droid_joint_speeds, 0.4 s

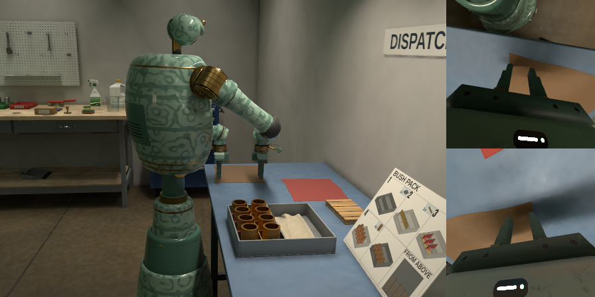R joints 55 17 -83 73 84 -91 -59, 445 -84 34, 0 0 -100, -58 -81 0, 34. L joints 37 19 -81 103 73 -110 80, 275 32 34, -1 0 -100, 58 81 -1, 32. Torso joints 479. Base. Camera -834 -1458 634, 59 77 -24, 80 -60 1

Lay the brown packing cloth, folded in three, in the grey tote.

[-0.05, -0.05, 0.00, -0.13, -0.08, 0.10, -0.10, 0.69, -0.05, -0.02, -0.01, -0.12, -0.12, 0.14, -0.12, 0.70, 0.000, 0.000, 0.000, 0.000]
